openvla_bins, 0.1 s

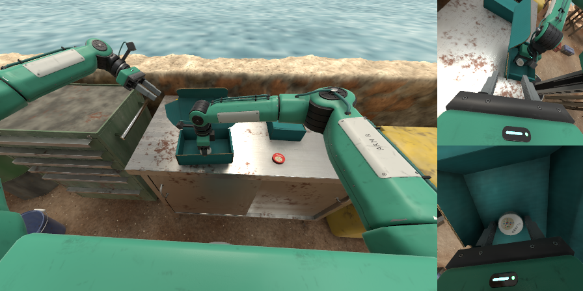R -61 23 669, 0 66 75, -4 -75 66, 65. L -255 -205 588, 75 53 40, 3 57 -82, 52. Base. Head 3 49. Camera 1437, 0 -66 -76

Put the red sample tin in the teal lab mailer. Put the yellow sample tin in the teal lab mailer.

128 118 117 128 128 128 151 131 123 136 126 116 122 121 128 128 128 128 128
